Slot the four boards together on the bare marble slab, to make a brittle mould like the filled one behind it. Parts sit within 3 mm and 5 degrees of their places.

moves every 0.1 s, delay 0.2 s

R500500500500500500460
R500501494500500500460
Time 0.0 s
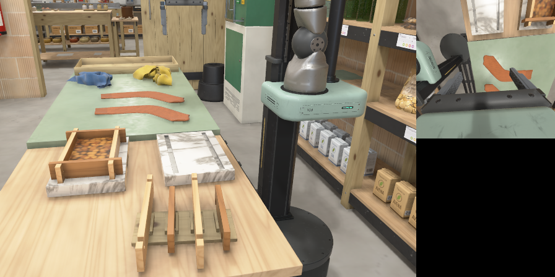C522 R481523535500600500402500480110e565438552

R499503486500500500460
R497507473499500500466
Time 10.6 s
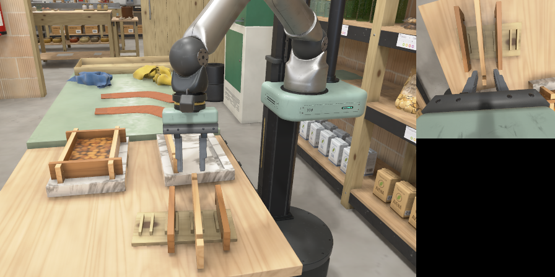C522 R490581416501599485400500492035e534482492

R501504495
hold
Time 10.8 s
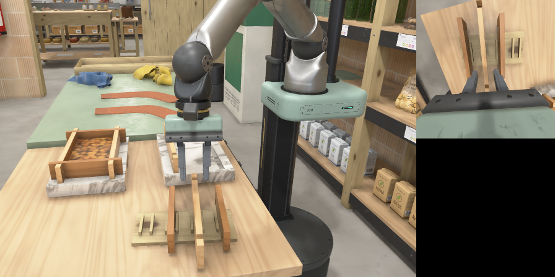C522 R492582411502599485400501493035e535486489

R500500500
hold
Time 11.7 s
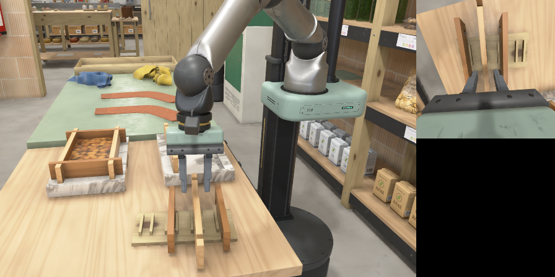C522 R492589409502599485400500493035e534490487

R500506500
hold
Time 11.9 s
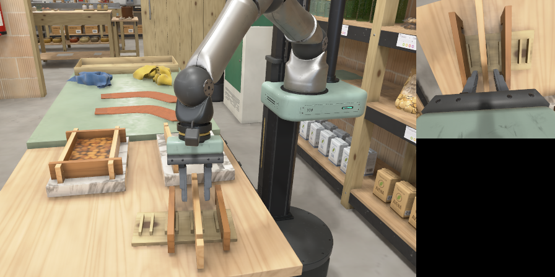C522 R492593409502599485400500493035e534493486

hold
R500500500500500501464
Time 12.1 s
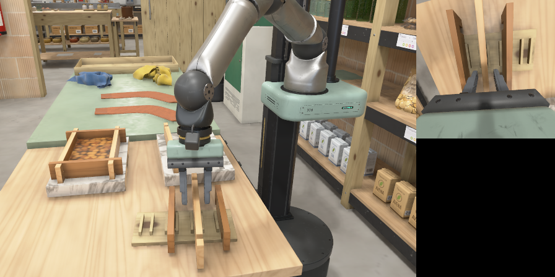C522 R492595409502599485400500493035e533494485

hold
R501500500500500500500
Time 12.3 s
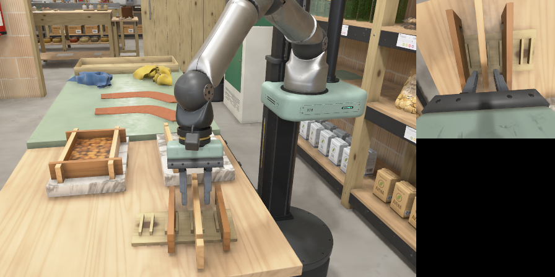C522 R492595409501599485400500493035e533494485

hold
hold
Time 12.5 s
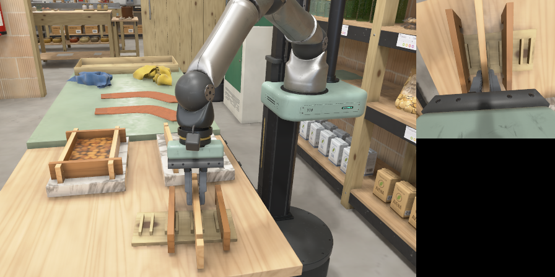C522 R492595409501599485400500493011e534493485

hold
R500491500
R500482501
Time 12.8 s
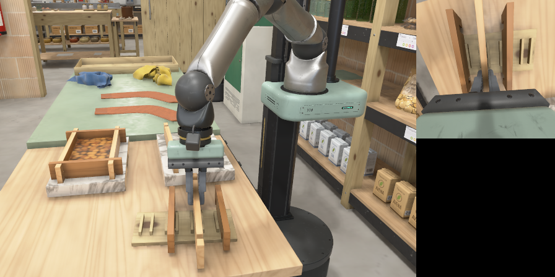C522 R492595409501599485400500493011e534493485

R501474509
R501472520
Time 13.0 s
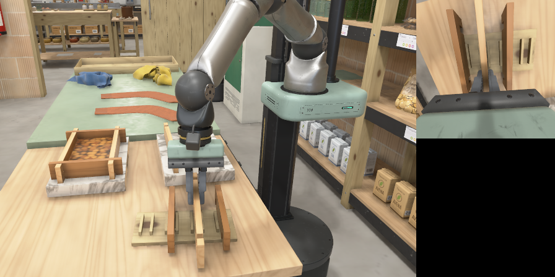C522 R492594409501599485400500493011e534493486

R502474534500499500500
R504481544500497500500
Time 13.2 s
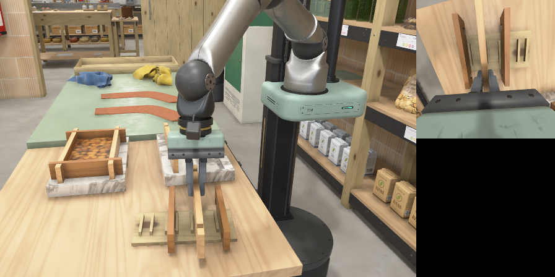C522 R493589411501599485400500493011e535488487

R505487549
R505491551501498499500
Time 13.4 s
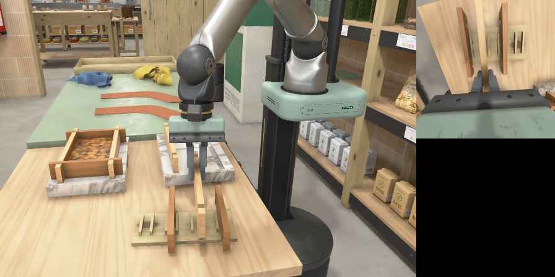C522 R493583418501599485400499492011e536480493

R505494551501497499500
R504496551500497500500
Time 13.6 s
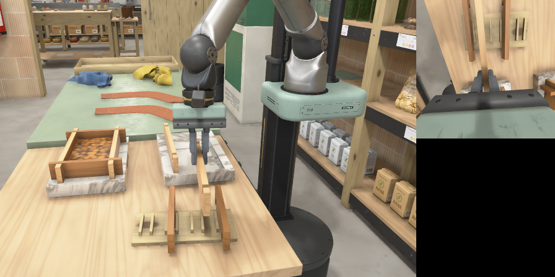C522 R494580428501599485400499490011e536472500

R504498552500497500500
R504500552
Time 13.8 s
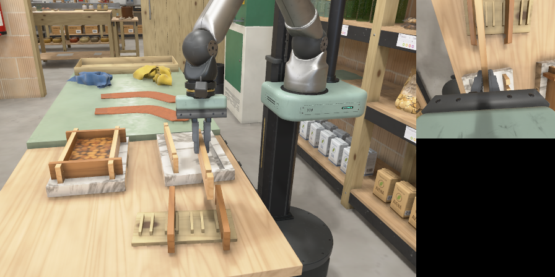C522 R495578440502599485401500488011e537466507

R505503551500498500500
R505505551500497500500
